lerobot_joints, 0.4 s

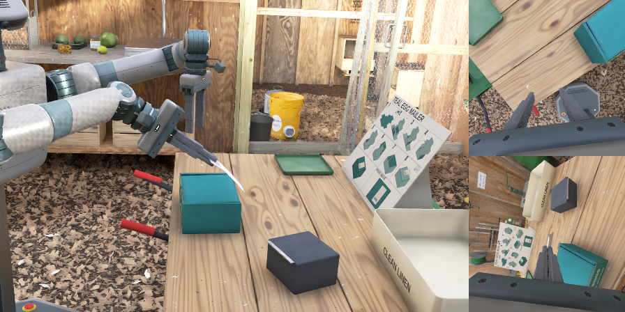R joints 103 34 -91 116 -129 61 -28, 710 -18 1052, 74 39 -54, -43 -34 -84, 0. L joints 106 60 -81 115 -73 106 -122, 502 338 1010, 0 -1 -100, 0 -100 1, 64. Torso joints 580. Base. Camera 1197 -1180 1510, -33 88 -33, 93 36 5
{"right_j1.pos": 103.3, "right_j2.pos": 33.6, "right_j3.pos": -90.9, "right_j4.pos": 115.6, "right_j5.pos": -128.6, "right_j6.pos": 61.0, "right_j7.pos": -27.7, "right_grip.pos": 0, "left_j1.pos": 105.8, "left_j2.pos": 60.0, "left_j3.pos": -81.3, "left_j4.pos": 114.9, "left_j5.pos": -72.8, "left_j6.pos": 106.2, "left_j7.pos": -121.8, "left_grip.pos": 50, "t1.pos": 579.6, "forward.pos": 0.0, "left.pos": 0.0, "turn_left.pos": 0.0}

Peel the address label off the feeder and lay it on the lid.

{"right_j1.pos": 105.4, "right_j2.pos": 24.2, "right_j3.pos": -89.2, "right_j4.pos": 116.5, "right_j5.pos": -122.2, "right_j6.pos": 70.5, "right_j7.pos": -17.8, "right_grip.pos": 0, "left_j1.pos": 105.9, "left_j2.pos": 59.9, "left_j3.pos": -81.2, "left_j4.pos": 114.9, "left_j5.pos": -72.7, "left_j6.pos": 106.3, "left_j7.pos": -121.8, "left_grip.pos": 50, "t1.pos": 579.1, "forward.pos": 0.1, "left.pos": 0.0, "turn_left.pos": 0.0}
